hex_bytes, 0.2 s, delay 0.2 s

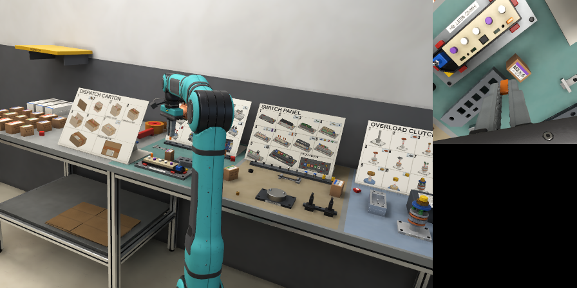R -164 456 1457, 1 100 0, -66 0 75, 11. Base. Camera 601, 3 32 95, 100 -9 0

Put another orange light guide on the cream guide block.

87582A9677FF7F76EFFFF800800800
